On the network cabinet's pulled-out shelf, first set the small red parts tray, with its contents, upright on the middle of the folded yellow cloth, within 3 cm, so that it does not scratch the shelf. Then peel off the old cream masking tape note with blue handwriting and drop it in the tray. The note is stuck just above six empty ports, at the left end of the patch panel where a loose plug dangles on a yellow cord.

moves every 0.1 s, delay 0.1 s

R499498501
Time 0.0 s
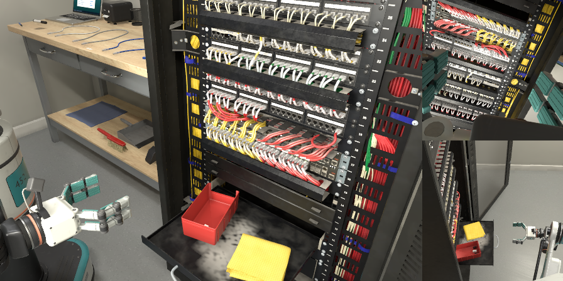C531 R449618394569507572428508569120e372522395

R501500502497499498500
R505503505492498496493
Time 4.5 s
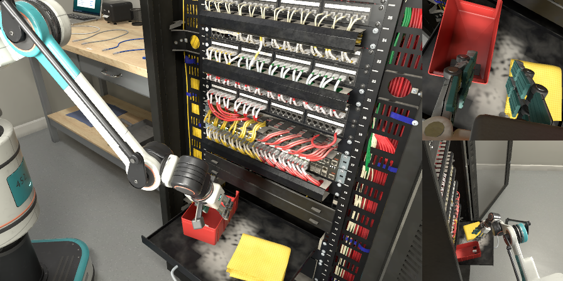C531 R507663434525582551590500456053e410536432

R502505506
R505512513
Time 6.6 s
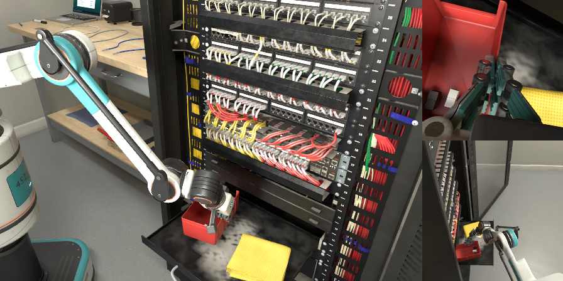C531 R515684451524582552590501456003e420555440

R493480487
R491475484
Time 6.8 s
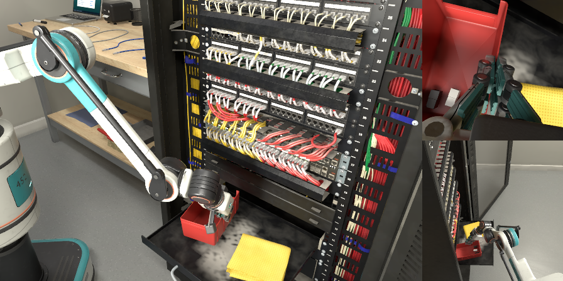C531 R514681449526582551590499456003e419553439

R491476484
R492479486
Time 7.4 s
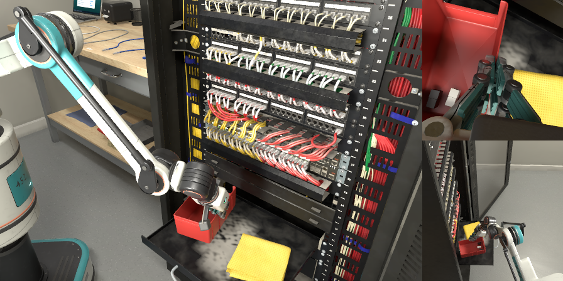C531 R511672442525582552590500456003e415543436

hold
R502498496500503501500
R505498491500507501500
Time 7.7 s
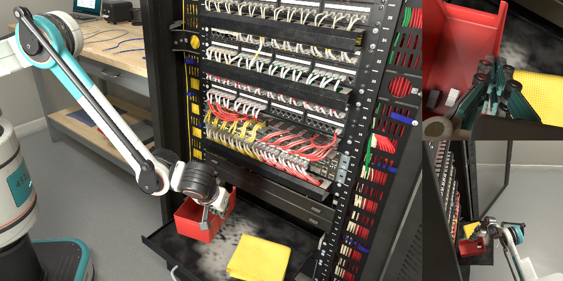C531 R511672442525582552590499456003e415543436

R508498486500511500500
R510498482500514500500
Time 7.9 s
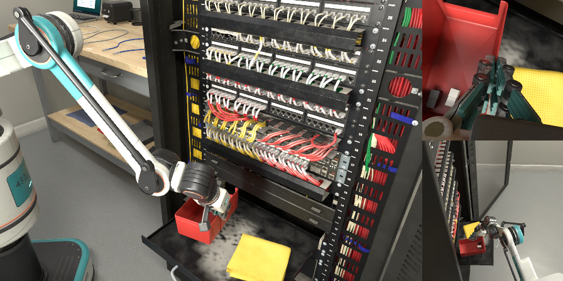C531 R512672440527582550588500452003e415543435

R511497480501516500500
R512497480500516500500
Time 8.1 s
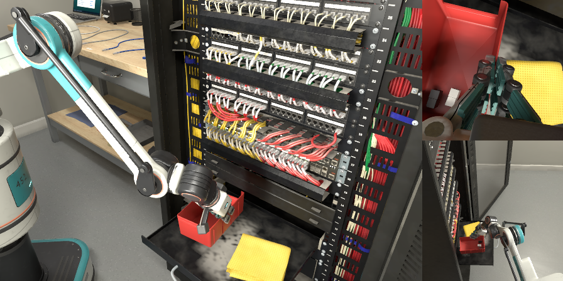C531 R515672436533582547582500443003e414543434

R512498480500516500500
R512498480500516500500
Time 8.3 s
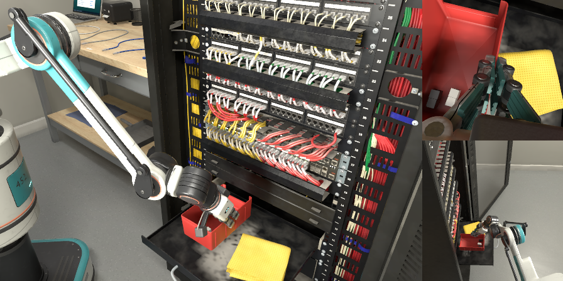C531 R518672431538582543574500433003e414543433

R512497479500516500500
R512497479500516500500
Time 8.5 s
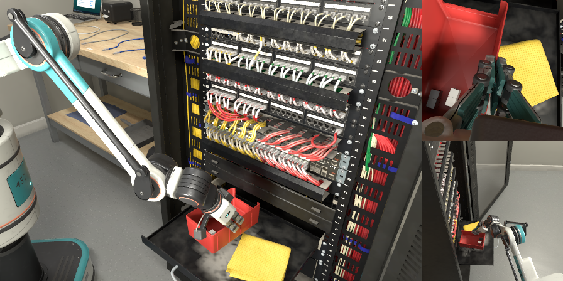C531 R521672427543582538566500424003e414544432

R512497479500517500500
R512497480500517500500
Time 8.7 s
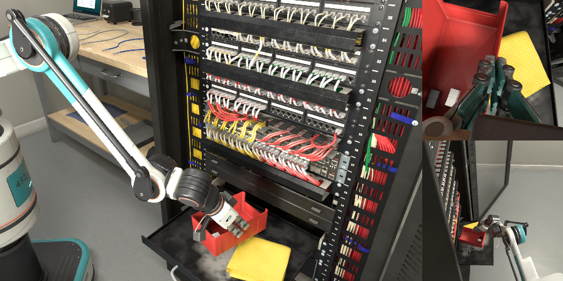C531 R524672422548582532556500417003e413544432

R512497480500516500500
R512498480500516500500
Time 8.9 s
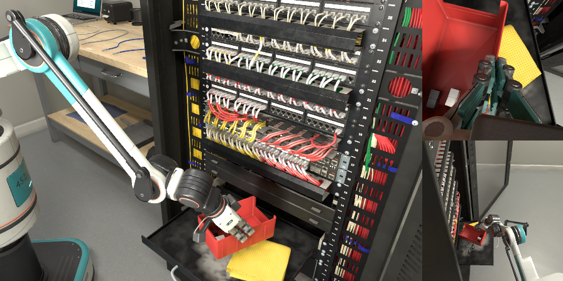C531 R527671417551582526544501410003e414544431

R512498480500516500500
R511498480499516500500
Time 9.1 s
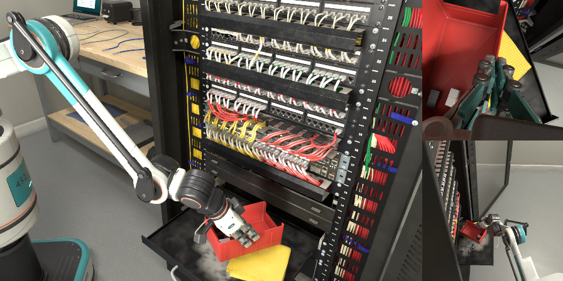C531 R529671413554582519533501406003e414545431

R510498482499515500500
R509500484500513500500
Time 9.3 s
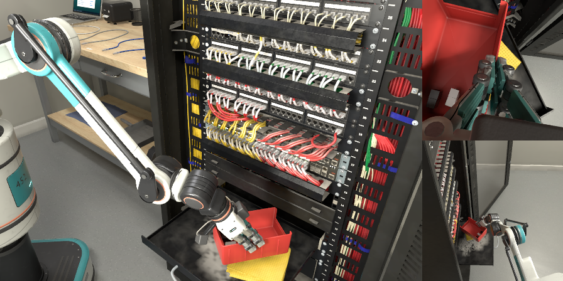C531 R532672408556582512521500402003e414546431

R506507489500508500500
R502513495500504499500
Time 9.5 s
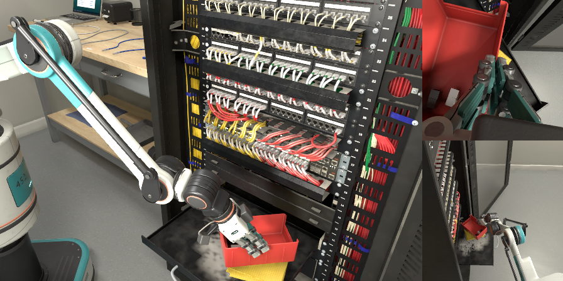C531 R535672404557582506511500401003e415547431

R500514499
R499512501500500500530
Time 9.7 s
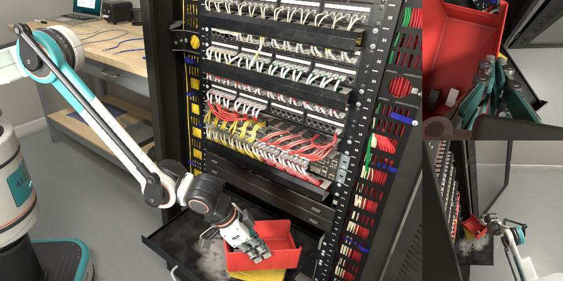C531 R535675403557582504508500400003e416551431

R499507501
R499502501500500500500
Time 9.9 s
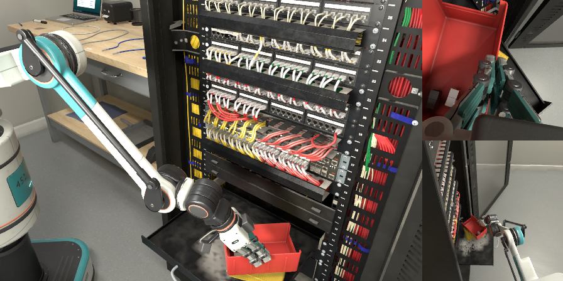C531 R535679403557582504507500400003e416553431

hold
hold
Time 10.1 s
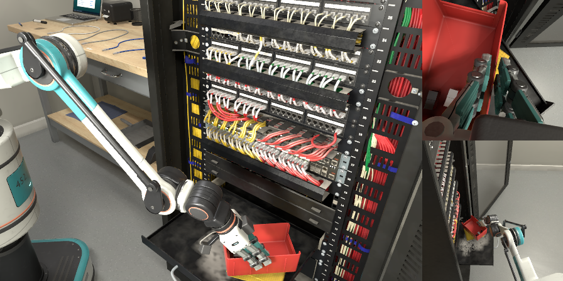C531 R535680403557582504507500400025e416554431

hold
hold
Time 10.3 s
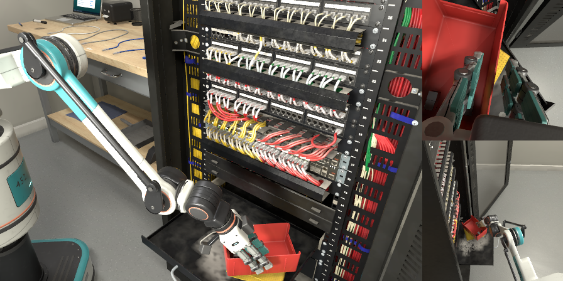C531 R535680403557582504507500400036e416554431

hold
R495488500
R489477500
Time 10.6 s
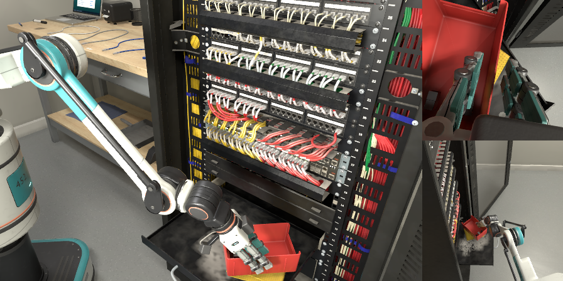C531 R535680403557582504507500400036e416554431

R482465500501500500500
R478457502502500500500
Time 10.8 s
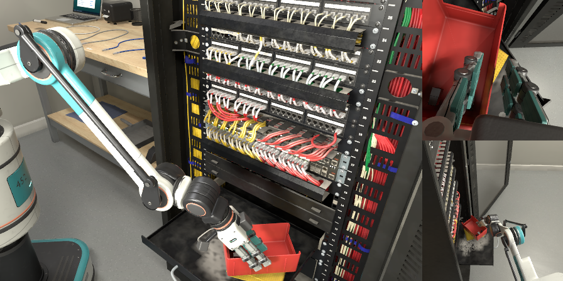C531 R533675403557582504507500400036e415549431

R475454508506500500500
R476454514511500500497
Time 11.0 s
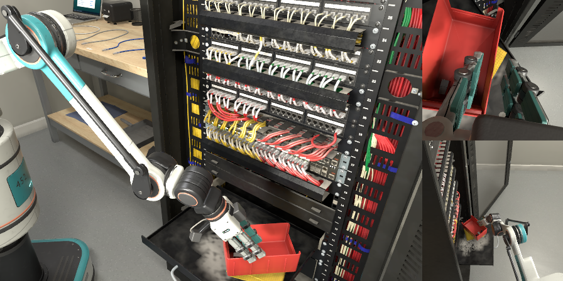C531 R529666403557582505507501400036e411539431

R478457519515501501500
R480461523518501501495
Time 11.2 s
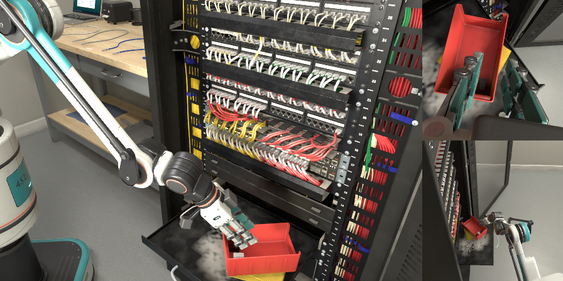C531 R523656406557581511507509401036e407530431

R481463525519500500500
R481463525519500500500
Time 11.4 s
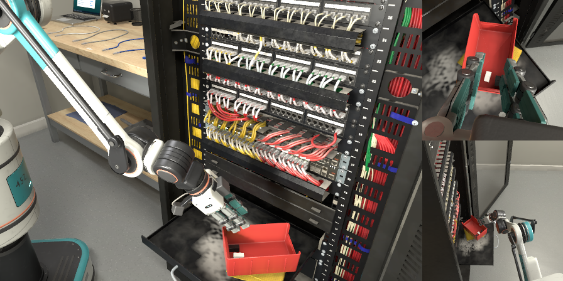C531 R519648410557580521505522403031e402523431

R481463525519500500500
R481462525519500500496
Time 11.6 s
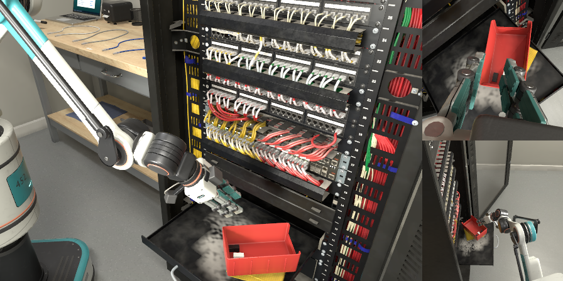C531 R514640416557576532505535407031e398518431

R481462525520500500500
R481463525520500500500
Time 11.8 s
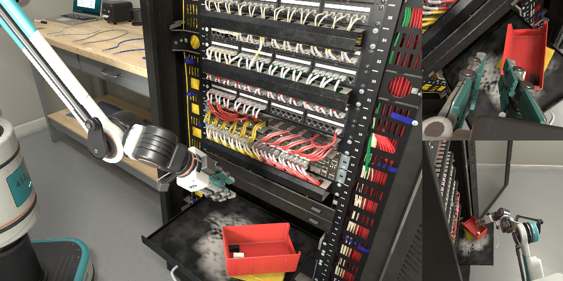C531 R510632421557571542505548412027e395513432

R481463525519501501500
R481462525519501501496
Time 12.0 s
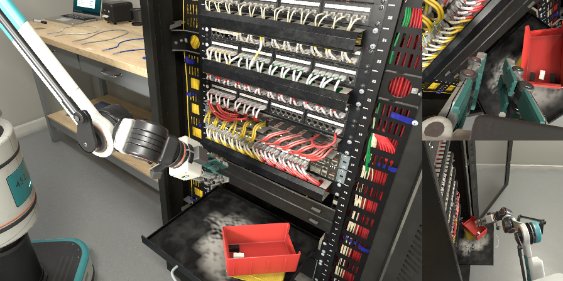C531 R506624426557564552504560420027e391509432

R481462525520500500500
R481462525520500500500
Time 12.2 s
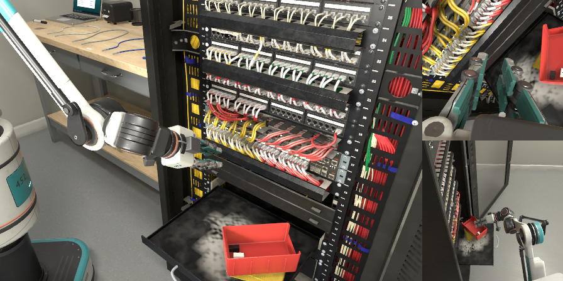C531 R502616432557557559502571429023e388505433

R481462525520500500500
R480462524519500500496
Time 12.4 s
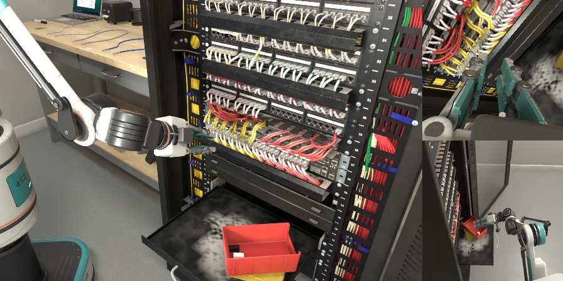C531 R498608437557548567502580441023e385502434

R480463524519500500500
R481462524520500500500
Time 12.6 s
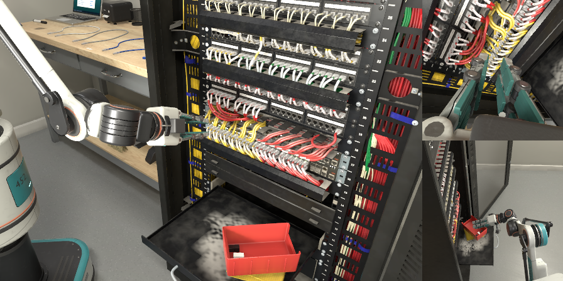C531 R493600442557538573501588452019e381499435

R481462524520500500500
R481462525519500500496
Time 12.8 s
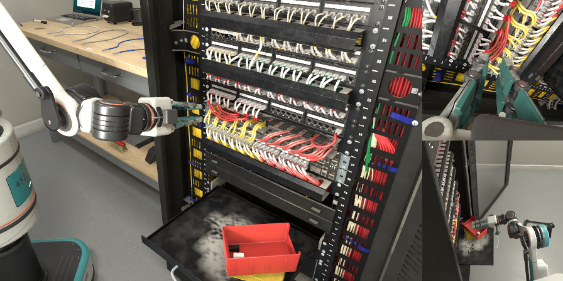C531 R489591447557528577501594466019e379497437

R483462526519500500500
R487463529518500500500
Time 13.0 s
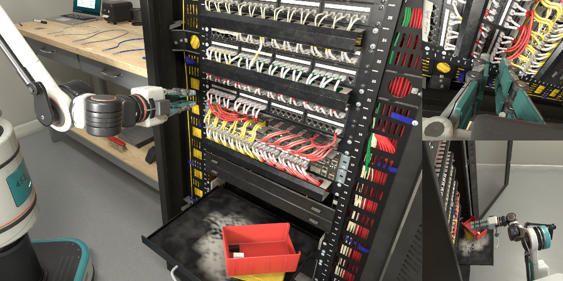C531 R485583452557517580500598479015e376494439

R500468533513500500500
R513475536507500500500
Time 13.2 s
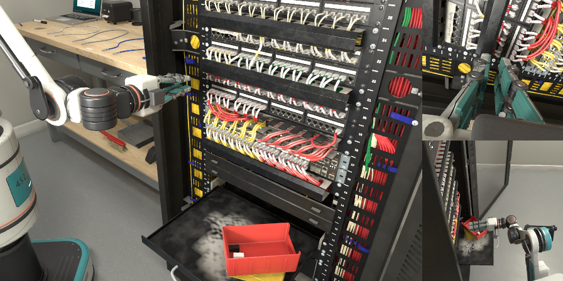C531 R482575458558506581500600492015e373492441

R516484530504500500500
R512491520
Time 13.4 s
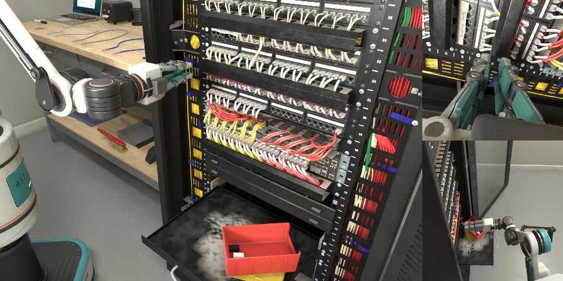C531 R485570466558502582499600498015e372490445

R506495509
hold
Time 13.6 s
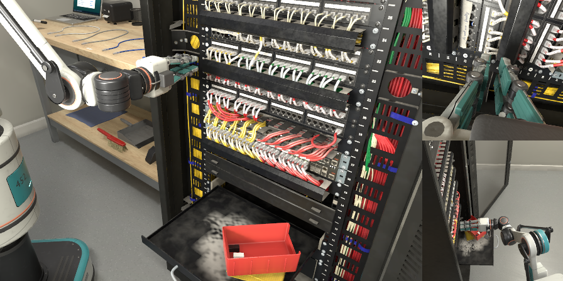C531 R488568471558501582499600499015e373490447

hold
hold
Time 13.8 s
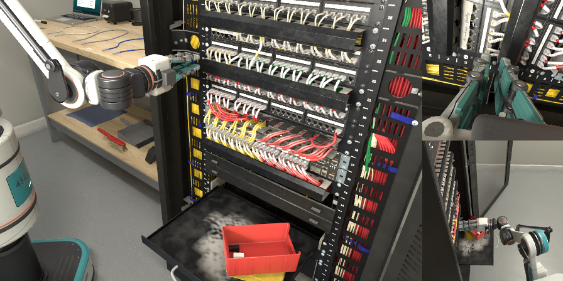C531 R488568472558501582499600499015e373490448

R500495507
R500490515
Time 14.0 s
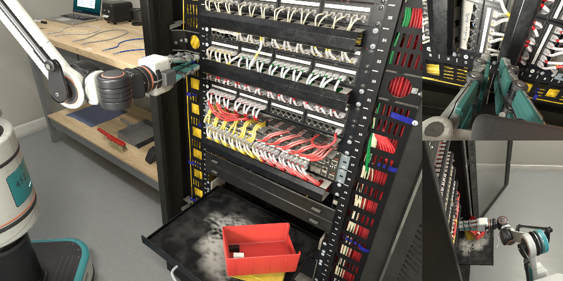C531 R488568472558501582499600500015e373490448

R500485524
R501482528500501499500
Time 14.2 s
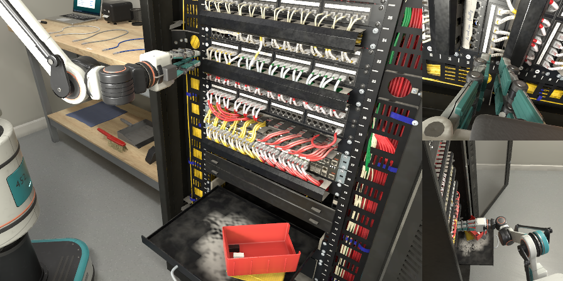C531 R488565476558501582499600499015e372489449

R502482530
R502482530500501500500
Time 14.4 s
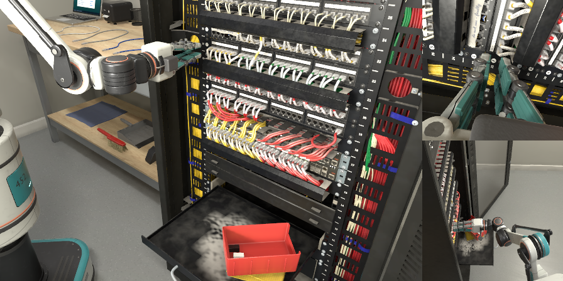C531 R489561482558501581500600499015e369487453

R502482527
R501484524500501500500
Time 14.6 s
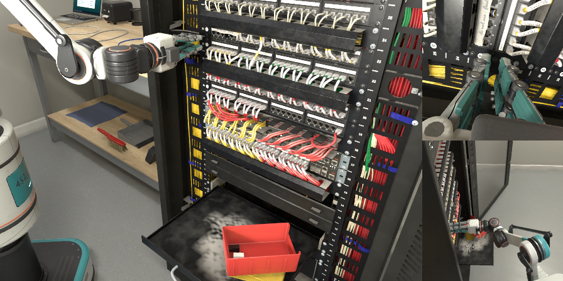C531 R490558489559501581499600499015e366485456

R502489519
R504494513
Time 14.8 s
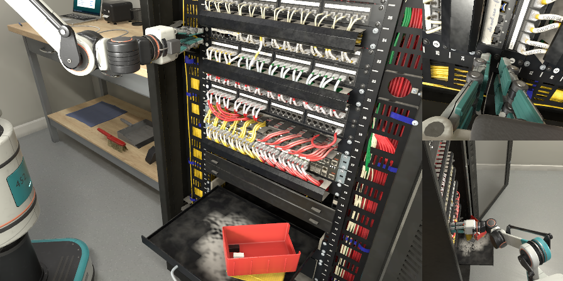C531 R490555494559501581499600499015e363484458

R506498509
R506499508
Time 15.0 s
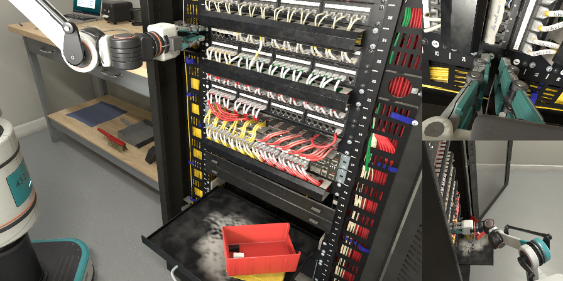C531 R492554497559501580499600499015e363483460

R505498507
R504498505
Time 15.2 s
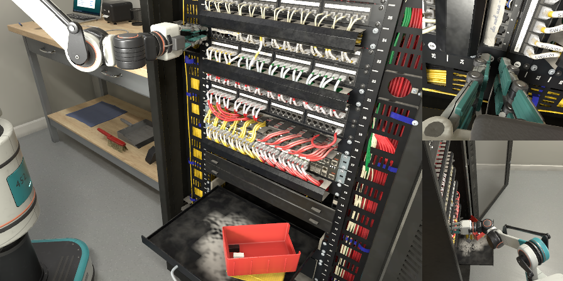C531 R493554499559501581499600499015e364484460

R503499503
R503499502
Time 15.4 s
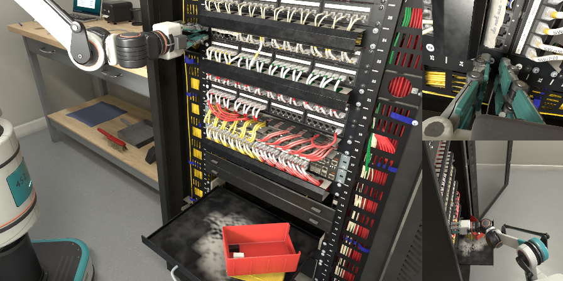C531 R494554500559501580499600499015e364484460

R502498500
R503498498
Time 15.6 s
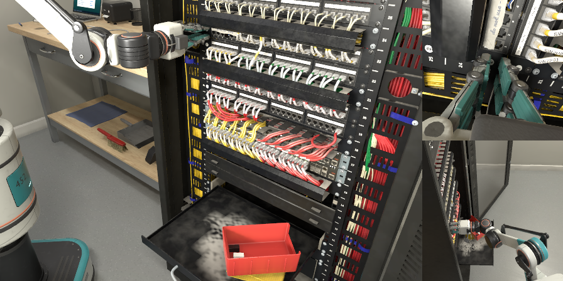C531 R495554500559501581500600499015e365484461

R504499497
R504499498
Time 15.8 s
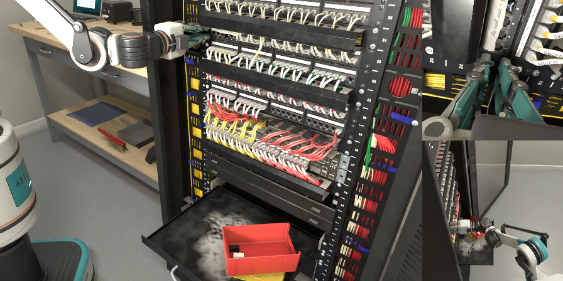C531 R495554500559501580500600499015e365485460

R503499498
R503499497
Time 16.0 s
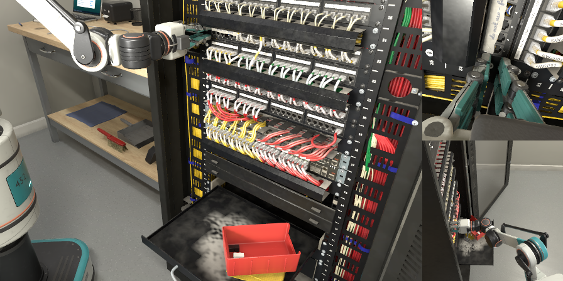C531 R496554499559501581500600499015e366485460

R500499496
R497499493
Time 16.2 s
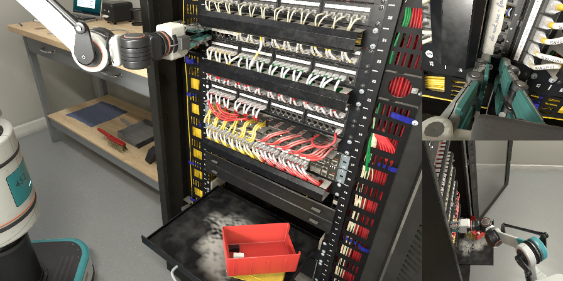C531 R496554499559501581500600499015e367485460

R495498491
R496498490
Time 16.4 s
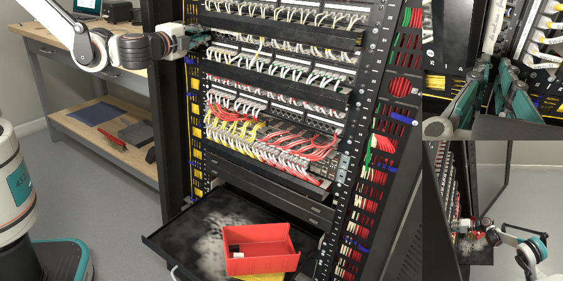C531 R495554498559501581500600499015e366485460

R499499492
R501499493
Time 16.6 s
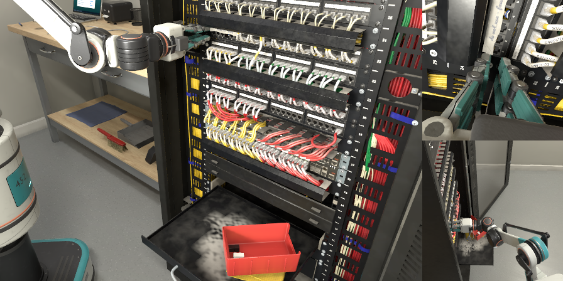C531 R495554496559501581500600499015e366485459

R503499492
R505499491
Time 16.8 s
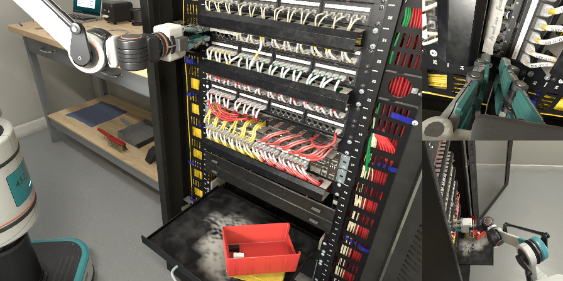C531 R495554496559501581500600499015e366485459

R507498491
R508498491
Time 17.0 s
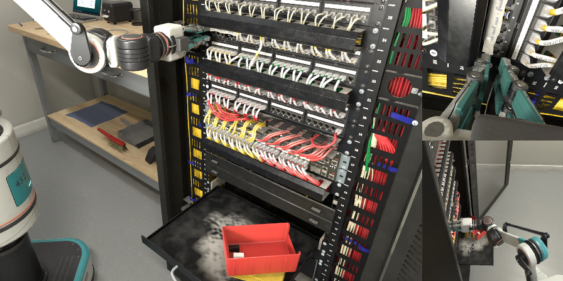C531 R495554496558501581500600498015e366485459

R509499492
R509499494
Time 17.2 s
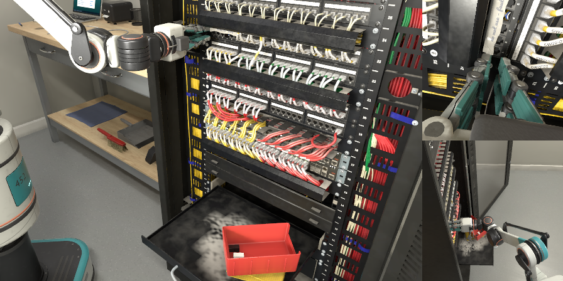C531 R495554495558501581501600498014e367485458

R507499496
R504499498
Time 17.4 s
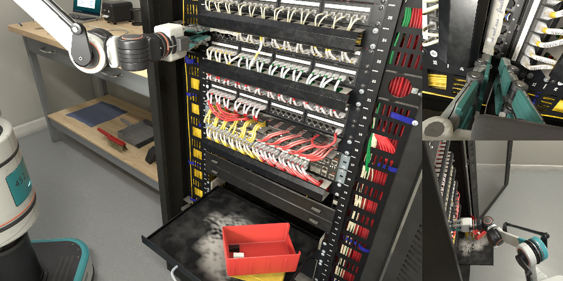C531 R495554495559501581501600498014e367486458

hold
hold
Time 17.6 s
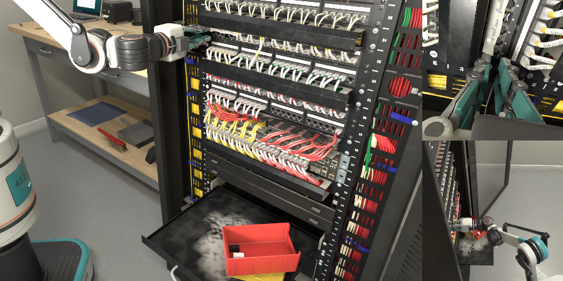C531 R495554495559501581501600498015e367485459

R501499499
R499500500
